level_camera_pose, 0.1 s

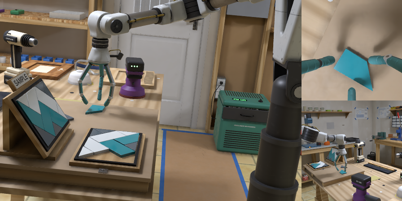R -162 453 1501, 0 100 0, -8 0 -100, 70, tips 0 -42 199, 36 21 199, -35 21 199. Base. Camera 534, 2 28 96, 100 -9 0
R460613625500600500492500400070t500500500i500500500m500500500 B500500500

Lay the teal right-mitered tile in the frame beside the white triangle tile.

R460615625500600500492500400070
